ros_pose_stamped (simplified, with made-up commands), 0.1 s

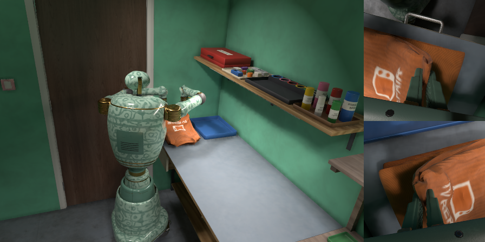R 561 -266 164, -15 -9 -98, -86 -48 18, 8. L 472 -94 165, -16 -9 -98, 86 48 -18, 8. Base. Camera -1637 -507 1107, 90 11 -42, 14 -99 5
right_pose: {position: {x: 0.5615, y: -0.2661, z: 0.1645}, orientation: {x: 0.859, y: -0.504, z: -0.043, w: 0.078}}
right_gripper: {position: 0.0081}
left_pose: {position: {x: 0.4722, y: -0.0943, z: 0.1651}, orientation: {x: -0.505, y: -0.859, z: 0.078, w: 0.046}}
left_gripper: {position: 0.0081}
base: {forward: 0.0000, left: 0.0000, turn_left: 0.000}

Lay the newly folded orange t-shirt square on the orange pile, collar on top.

right_pose: {position: {x: 0.5709, y: -0.2611, z: 0.1498}, orientation: {x: 0.859, y: -0.503, z: -0.045, w: 0.082}}
right_gripper: {position: 0.0069}
left_pose: {position: {x: 0.4824, y: -0.0887, z: 0.1495}, orientation: {x: -0.504, y: -0.858, z: 0.082, w: 0.048}}
left_gripper: {position: 0.0063}
base: {forward: 0.0002, left: 0.0001, turn_left: 0.001}
